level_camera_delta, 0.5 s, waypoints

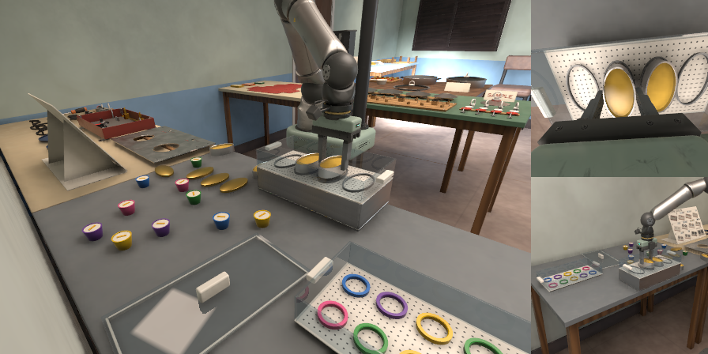R 165 289 678, -1 100 1, -72 -1 70, 56. Base. Camera 405, -2 43 90, 100 4 0

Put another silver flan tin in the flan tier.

R500510500500500500496
